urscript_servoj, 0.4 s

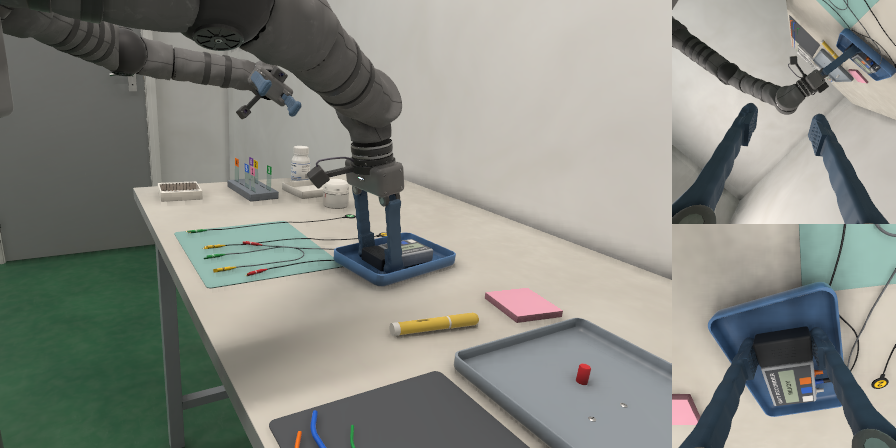R joints 86 -10 -116 47 -102 72 -162, 639 108 25, 16 6 -98, -34 94 0, 58. L joints 46 69 -47 60 -63 122 73, 495 440 250, 8 -99 -12, 83 13 -54, 60. Camera 411 -622 320, 19 93 -31, 98 -19 5
servoj([1.5070, -0.1828, -2.0221, 0.8143, -1.7724, 1.2623, -2.8313]) # right
rq_move(135) # right
servoj([0.8017, 1.2106, -0.8261, 1.0484, -1.0988, 2.1309, 1.2740]) # left
rq_move(131) # left

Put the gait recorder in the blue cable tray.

servoj([1.5165, -0.1791, -2.0209, 0.8255, -1.7721, 1.2666, -2.8272]) # right
rq_move(109) # right
